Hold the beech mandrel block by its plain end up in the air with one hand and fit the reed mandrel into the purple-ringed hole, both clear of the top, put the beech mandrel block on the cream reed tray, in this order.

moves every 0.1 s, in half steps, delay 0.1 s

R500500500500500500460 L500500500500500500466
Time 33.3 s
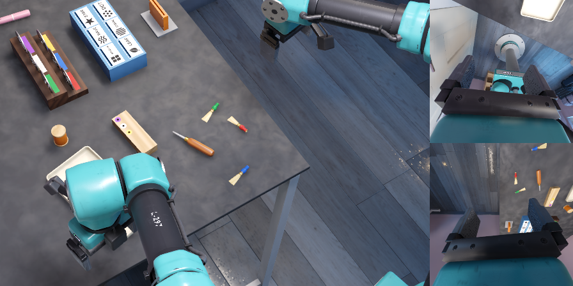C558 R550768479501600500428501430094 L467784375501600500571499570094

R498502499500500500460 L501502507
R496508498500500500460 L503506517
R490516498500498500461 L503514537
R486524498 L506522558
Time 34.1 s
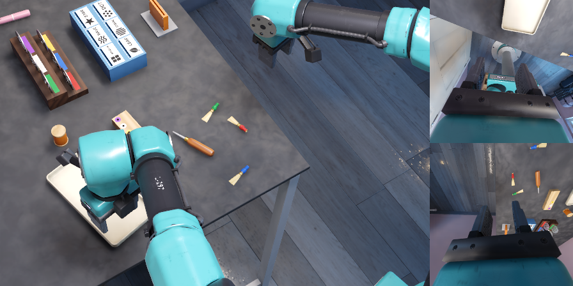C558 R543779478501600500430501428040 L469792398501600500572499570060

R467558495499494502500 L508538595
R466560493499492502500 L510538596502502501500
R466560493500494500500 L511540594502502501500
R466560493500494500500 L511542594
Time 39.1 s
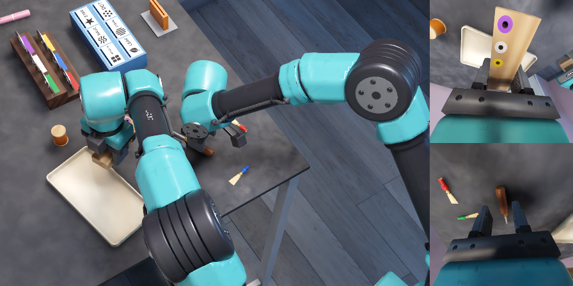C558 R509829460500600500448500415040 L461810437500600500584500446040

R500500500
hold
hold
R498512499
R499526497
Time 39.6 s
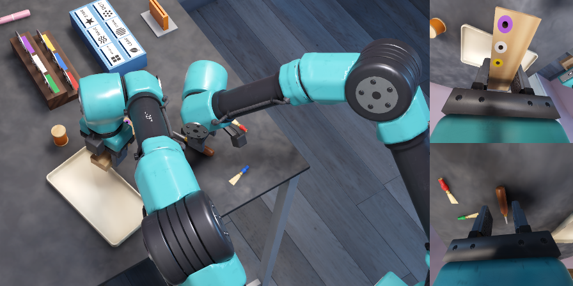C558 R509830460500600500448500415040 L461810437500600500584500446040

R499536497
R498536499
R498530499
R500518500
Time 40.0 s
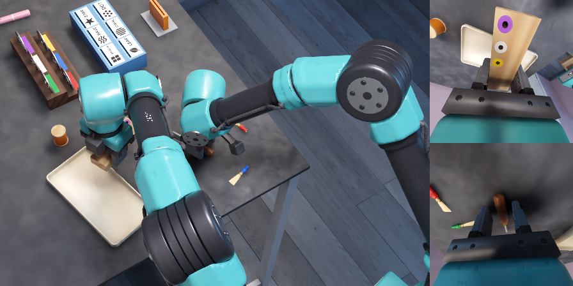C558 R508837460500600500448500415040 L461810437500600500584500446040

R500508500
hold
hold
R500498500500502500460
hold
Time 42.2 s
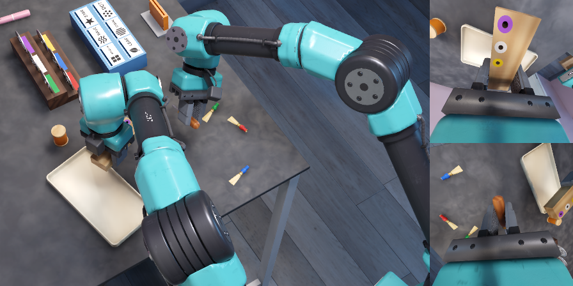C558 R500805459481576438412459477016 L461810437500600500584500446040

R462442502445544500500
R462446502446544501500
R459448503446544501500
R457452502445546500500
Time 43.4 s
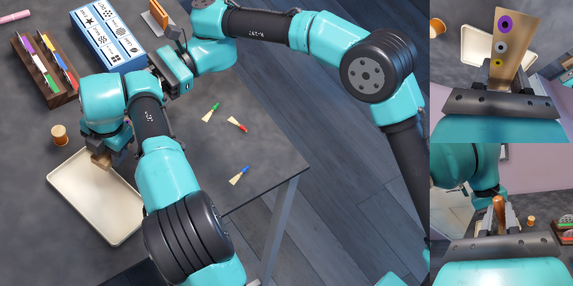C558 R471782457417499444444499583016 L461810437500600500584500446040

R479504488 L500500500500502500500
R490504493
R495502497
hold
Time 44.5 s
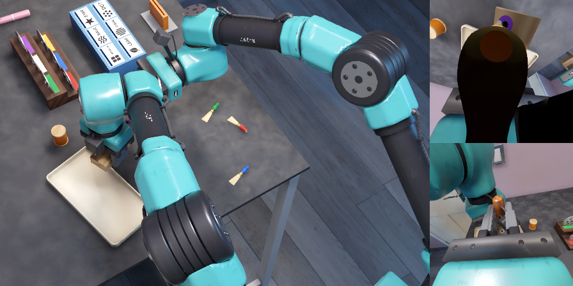C558 R468783454416497446446501584016 L461810437500600500584500445040

R501514498
R500512500
R500506500
R500504500
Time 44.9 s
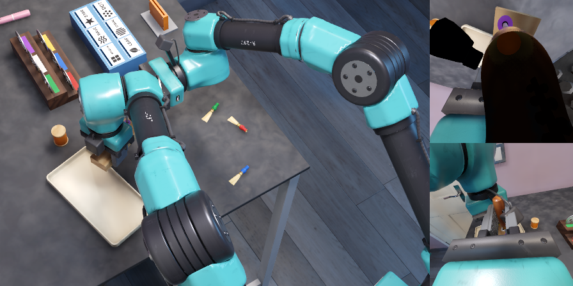C558 R469785454416497446446501584016 L461810437500600500584500445040

R500504500
hold
hold
hold
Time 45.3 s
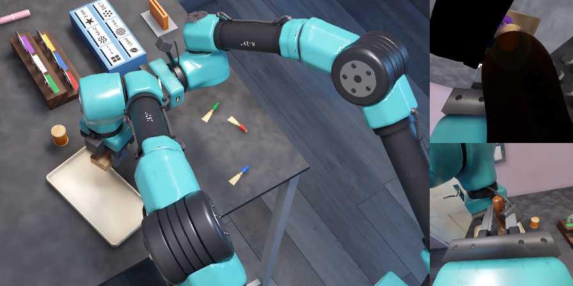C558 R469786454416497446446501584016 L461810437500600500584500445040

R500506500
R500510500
R500512500
R500512500
R500512500500494500500
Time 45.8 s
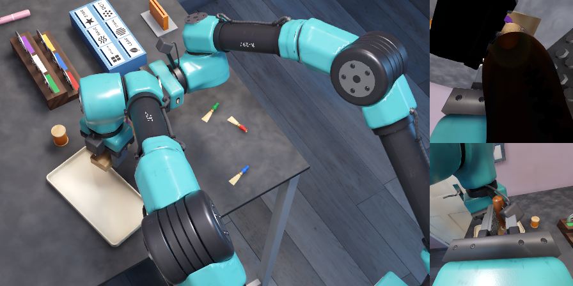C558 R469787454416497446446501584016 L461810437500600500584500445040

R501510498500488500500
R501508498501480498500
R501506498503474499500
R501506498502472501500
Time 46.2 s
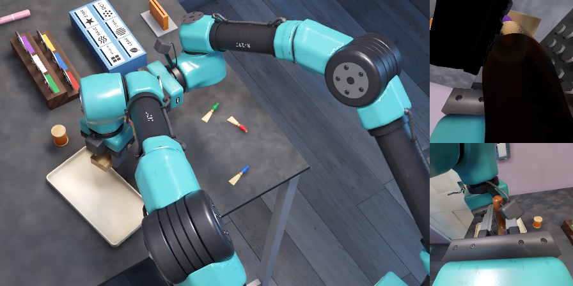C558 R469789454421497438438500579016 L461810437500600499583500445040

R500506500500472500500
R501506498500472500500
R501508498502474501500
R501508498502476501500
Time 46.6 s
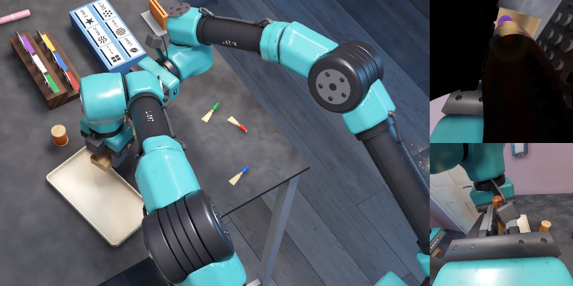C558 R469789454438497422422499562016 L461810437500600499584500445040

R501506498500478500500
L500496500
hold
hold
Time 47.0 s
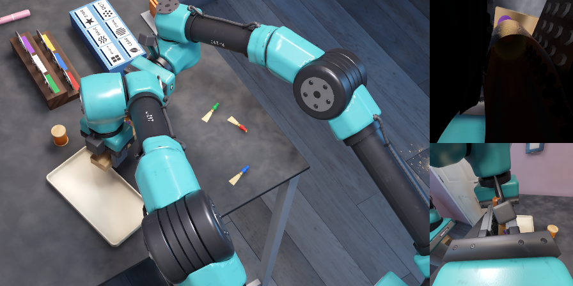C558 R469790453447497415415499553016 L461810437500600499584500445040

hold
R500498500
R500494500
hold
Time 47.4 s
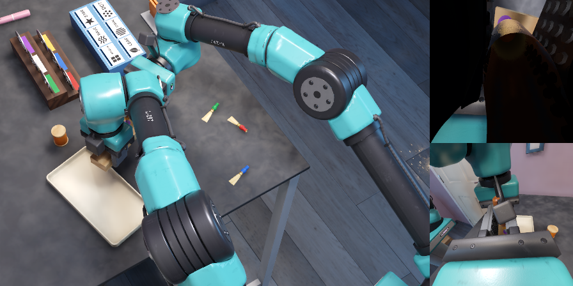C558 R469789453447497415415499553016 L461810437500600500583500445040

hold
hold
R500498500500498500523
hold
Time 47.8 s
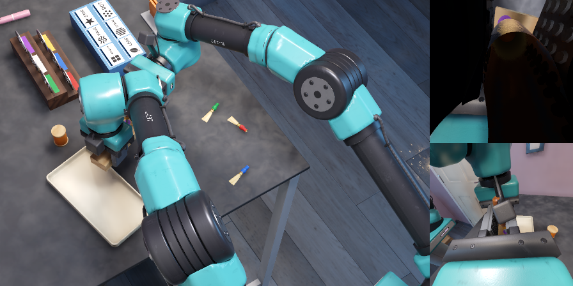C558 R469789453448497415415499552017 L461810437500600500583500445040

hold
hold
hold
hold
R504500506
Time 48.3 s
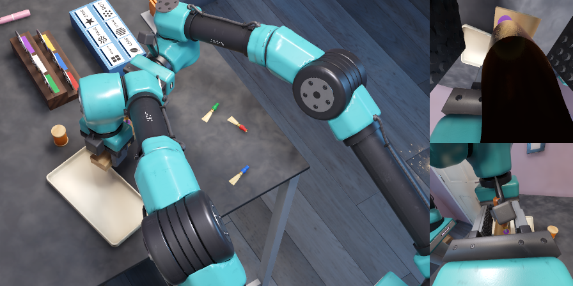C558 R469789453448497415414499552039 L461810437500600500584500445040

R511500519
R522500537
R533498556
R535494561 L499502497500496500500
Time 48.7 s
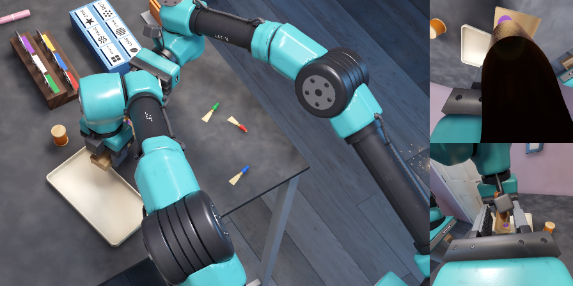C558 R474789461448497415415499552039 L461810437500600500584500445040

R531488552 L498504495500492500500
R522488537 L496508489500484500500
R514490522 L493512486500472500500
R508494511 L491516482500464500500
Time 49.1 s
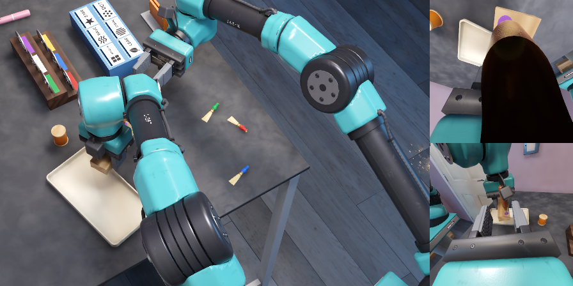C558 R479786470448497415414499552039 L460811435500600500589500454040

R503496504 L492518481500458500500
R499498502 L492520481500454500500
L492522481502452501500
L493522481502452501500
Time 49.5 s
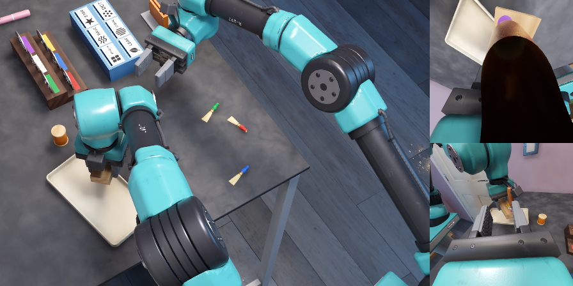C558 R479786471448497415414499552039 L458816430500600500600500490040

L493520486500454500500
L493522486500454500500
L494524488502454501500
L496522489502452501500
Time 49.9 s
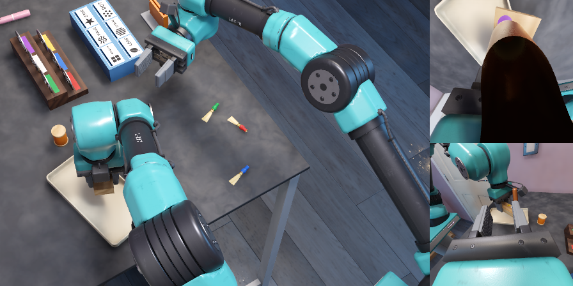C558 R479786470448497415414499552039 L457821427500600500597500526040

L495522491501452498500
L495522491501454498500
L497524492500456500500
L498522495502462501500
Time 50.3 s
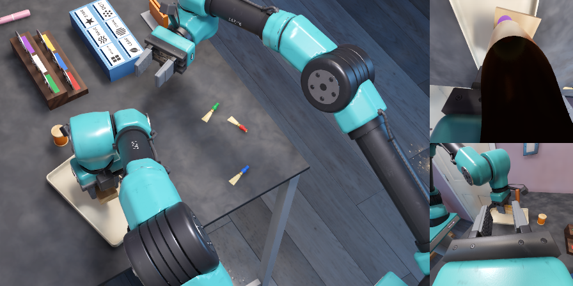C558 R479786470448497415414499552039 L456826425500600500581500558040

L499520497500468500500
L501516498500478500500
L500516500
L498512499500498500500
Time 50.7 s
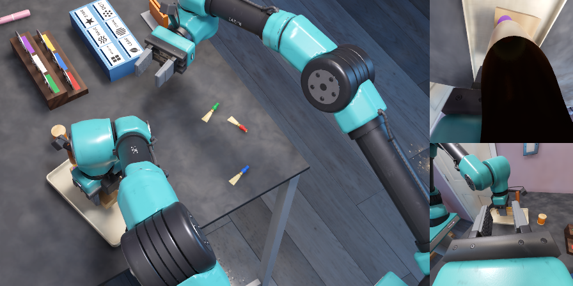C558 R479786470448497415414499552039 L456830425500600501570500571040

L500506500500498500500
L500502500
hold
hold
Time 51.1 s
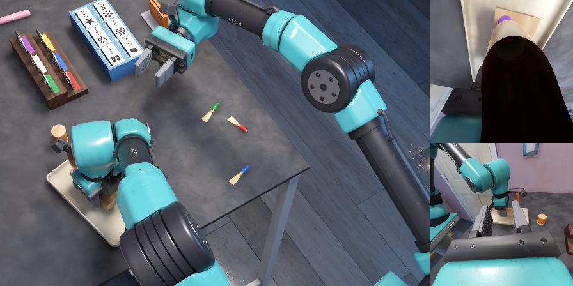C558 R479786470448497415414499552039 L456832425500600500570500572040

hold
L500508500
L500518500
L500522500
L500522500
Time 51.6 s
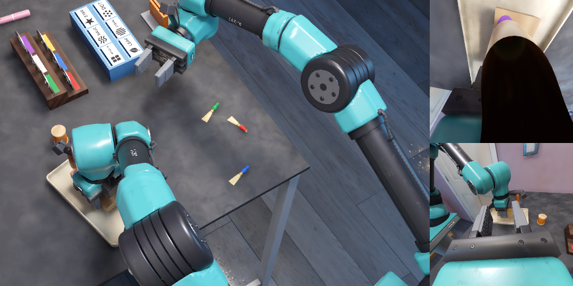C558 R479786471448497415414499552039 L456834425500600501570500572040

L500518500
L500512500
hold
hold
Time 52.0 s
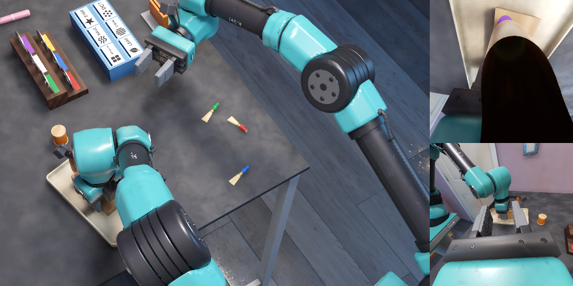C558 R479786471448497415414499552039 L456838425500600500570499572040

hold
L500500500499500502517
hold
L500500500500500500500
hold
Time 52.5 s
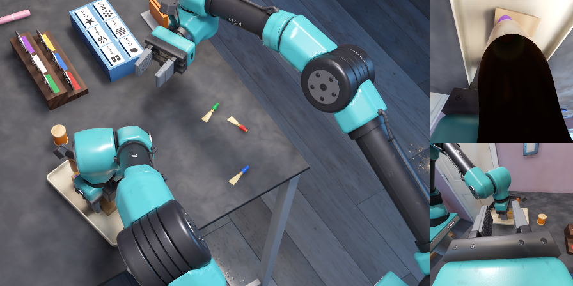C558 R479786471448497415414499552039 L456837425499600500570500572049

hold
hold
L501494498
L504486497
L508470493
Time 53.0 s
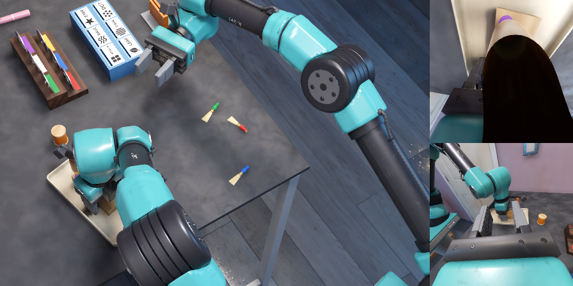C558 R479786471448497415414499552039 L456837424500600500570500572057

L516452485
L525436476
L532428469
L537432464
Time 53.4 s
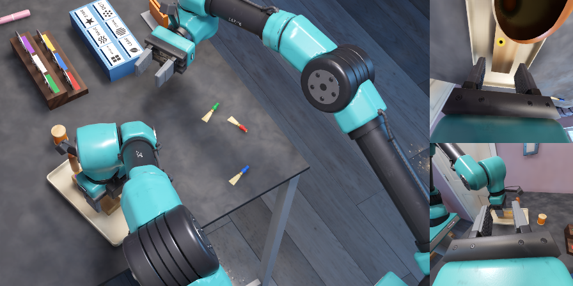C558 R479786471448497414414499552039 L460825420499600500570500572057

L538440462
L530456470
L520474481
L511486490
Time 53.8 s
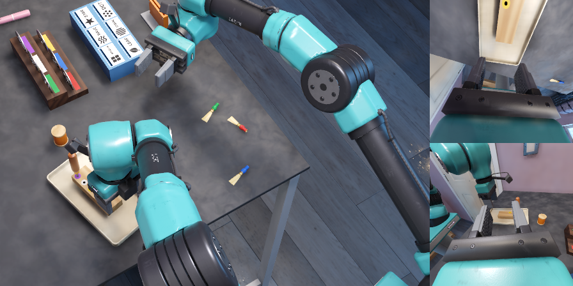C558 R479786471448497414414499552039 L467814413499600500570500572057

hold
hold
L500502500
hold
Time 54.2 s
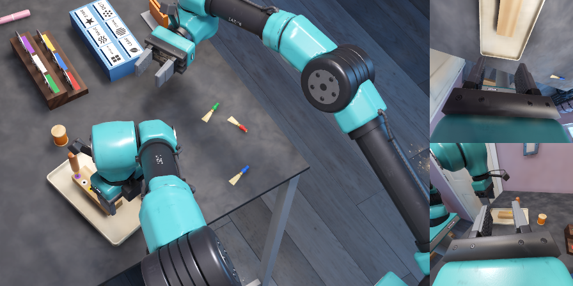C558 R479786470448497415414499552039 L468812412500600500570500572057

hold
hold
hold
hold
